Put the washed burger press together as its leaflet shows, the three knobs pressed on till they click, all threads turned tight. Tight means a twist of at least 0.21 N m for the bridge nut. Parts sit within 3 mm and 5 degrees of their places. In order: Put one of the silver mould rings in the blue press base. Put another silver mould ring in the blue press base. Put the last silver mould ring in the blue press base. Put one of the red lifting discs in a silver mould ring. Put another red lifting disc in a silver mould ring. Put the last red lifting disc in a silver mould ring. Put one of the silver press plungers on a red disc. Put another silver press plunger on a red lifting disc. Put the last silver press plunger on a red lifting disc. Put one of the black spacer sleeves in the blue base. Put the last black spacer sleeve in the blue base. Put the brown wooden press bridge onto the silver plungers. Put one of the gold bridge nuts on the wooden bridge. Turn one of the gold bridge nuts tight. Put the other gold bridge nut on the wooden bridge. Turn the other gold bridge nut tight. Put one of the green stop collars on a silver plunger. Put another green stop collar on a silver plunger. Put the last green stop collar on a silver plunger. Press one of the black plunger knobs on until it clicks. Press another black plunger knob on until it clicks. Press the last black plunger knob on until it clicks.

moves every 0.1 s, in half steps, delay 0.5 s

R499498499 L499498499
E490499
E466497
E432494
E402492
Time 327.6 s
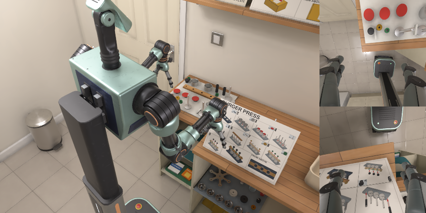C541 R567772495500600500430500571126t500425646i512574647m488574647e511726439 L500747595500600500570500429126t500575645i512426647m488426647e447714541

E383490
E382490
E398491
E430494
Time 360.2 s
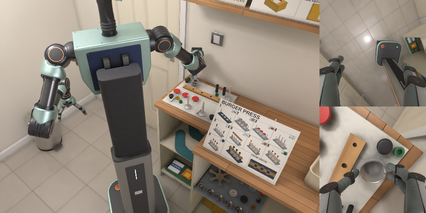C541 R557789650500600500505500600062t500460646i512539647m488539646e547706575 L364768540500600500596500529126t500575645i512426647m488426647e364710460

Rt500506498i500497499m500496499
Rt500511498i500494499m500493499
R499492498t500513497i500491498m500491498
R499466498500504500500t500511498m500491499
R500434496502510499500t500511498i500490499m500490499
R501406488503518501500
R501392481501524502500
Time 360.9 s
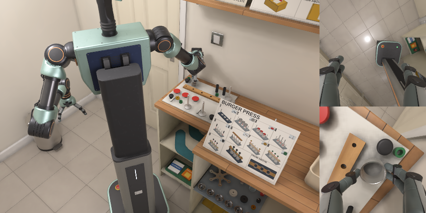C541 R557789651500600500505500600053t500464646i512534647m488535647e546706575 L364768540500600500596500529126t500575645i512426647m488426647e364710460

R499398478500524500500
R497420477500518500500
R497450486
R499482494499504503500
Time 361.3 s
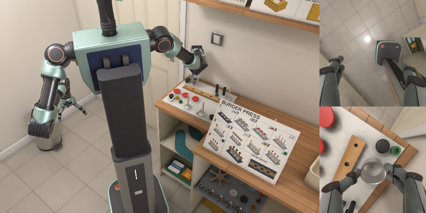C541 R557785651500600500507500600051t500466645i512534646m488534646e551704573 L365768540500600500596500529126t500575645i512426647m488426647e364710460

hold
hold
R499496498
hold
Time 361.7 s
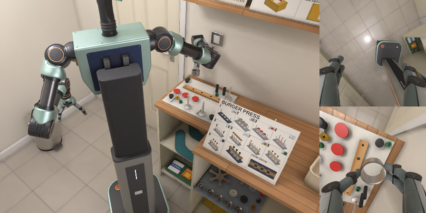C541 R557762646501600501524498597051t500466645i512533647m488534647e565689568 L365768540500600500596500529126t500575645i512426647m488426647e364710460

hold
R496496497
hold
hold
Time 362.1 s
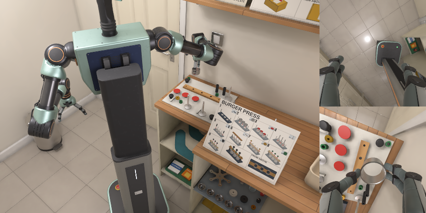C541 R557760646500600501526499597051t500466645i512533647m488534647e567686568 L365768540500600500596500529126t500575645i512426647m488426647e364710460

hold
B498499496
B493495485
B487489470
B480485455
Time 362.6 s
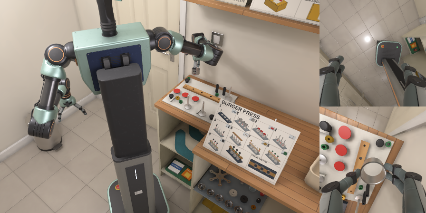C541 R557760646500600501526499597051t500466645i512533647m488534647e567686568 L365768540500600500596500529126t500575645i512426647m488426647e364710460

B474481442
B471479436
B471479433
B471479434
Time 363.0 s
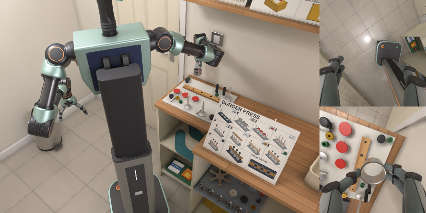C541 R562760641500600501529499596051t500466645i512533647m488534647e569686564 L367768542500600500597500526126t500575645i512426647m488426647e364710461

B473481438
B478484449
B483488460
B490492476
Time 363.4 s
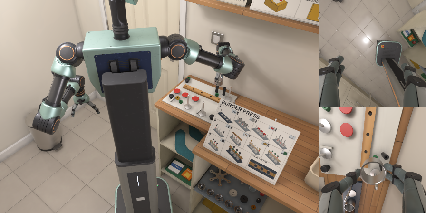C541 R592760614500600501543499590051t500466645i512533647m488534647e587685535 L383768545500600500599500511126t500575645i512426647m488426647e368709467

hold
hold
hold
hold
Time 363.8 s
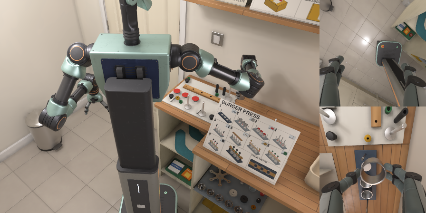C541 R622760573500600501560499580051t500466645i512533647m488534647e600686500 L404767547500600500600500491126t500575645i512426647m488426647e372710474

hold
hold
hold
hold
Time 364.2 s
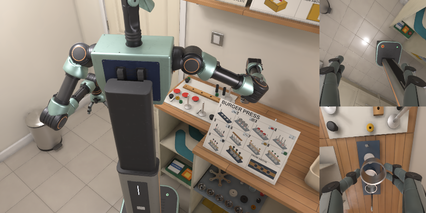C541 R625760567500600501562499578051t500466645i512533647m488534647e603686492 L406768548500600500599500488126t500575645i512426647m488426647e374709475

hold
R492522494
R488550486
R489574481
